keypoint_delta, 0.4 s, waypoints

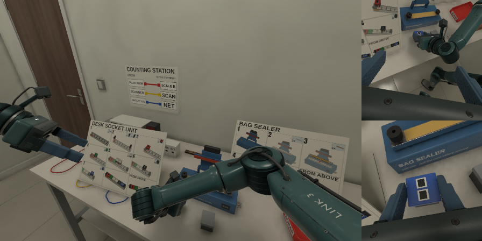R -13 488 377, 38 69 62, 85 0 -52, 48. L -263 220 311, 72 66 22, 48 -24 -84, 110. Base. Camera 562, 0 41 91, 100 0 0

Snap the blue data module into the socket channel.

R580449493519516477499516469 L500500500 B500500500
